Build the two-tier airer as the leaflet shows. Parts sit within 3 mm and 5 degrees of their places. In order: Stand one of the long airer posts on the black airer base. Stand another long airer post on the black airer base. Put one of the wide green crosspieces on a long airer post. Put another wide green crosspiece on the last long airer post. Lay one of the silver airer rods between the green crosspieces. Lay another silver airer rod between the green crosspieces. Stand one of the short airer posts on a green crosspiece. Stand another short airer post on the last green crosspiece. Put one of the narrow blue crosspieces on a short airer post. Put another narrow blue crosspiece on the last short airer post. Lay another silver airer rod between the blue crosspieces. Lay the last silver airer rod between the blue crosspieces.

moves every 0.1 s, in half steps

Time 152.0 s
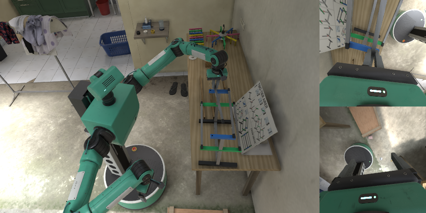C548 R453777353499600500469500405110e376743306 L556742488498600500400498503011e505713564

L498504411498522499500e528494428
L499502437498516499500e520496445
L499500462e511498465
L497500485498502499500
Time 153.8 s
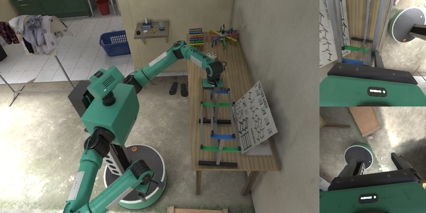C548 R453776353499600500469500405110e376743306 L548748476498600500401498513011e508713558

L499512502
L499512502
L496510502
L496510502
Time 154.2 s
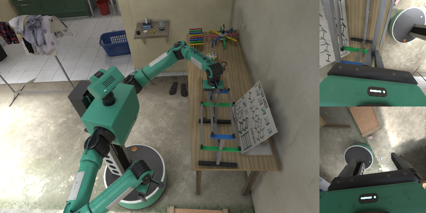C548 R453776353499600500469500405110e376743306 L548751476498600500401498513011e508715558

L496512502
L496512502
hold
L497500501
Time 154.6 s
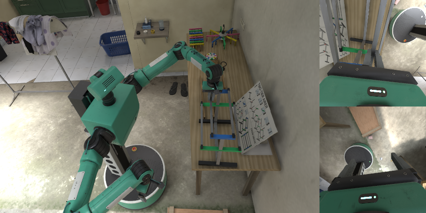C548 R453776353499600500469500405110e376743306 L548753476498600500401498513011e509716559

hold
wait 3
L498500503
L499502506
hold
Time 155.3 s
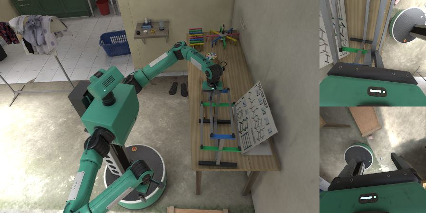C548 R453776353499600500469500405110e376743306 L548753476498600500401498513011e509716559

hold
hold
L499500502500500500517
hold
hold
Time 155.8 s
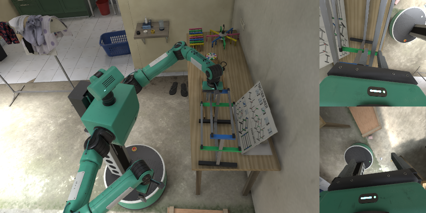C548 R453777353499600500469500405110e376743306 L548753476498600500401498513028e509716559

hold
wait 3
L499488502e499490495
L496478502500500500538
L496468502
